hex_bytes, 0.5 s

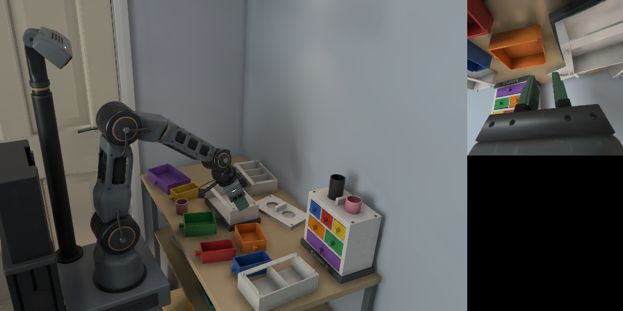R 43 742 1223, 44 89 11, -24 0 97, 26. Base. Camera 870, 1 42 91, 100 -2 0

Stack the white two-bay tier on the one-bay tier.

7B34DC8789FA7EABC5B98800800800
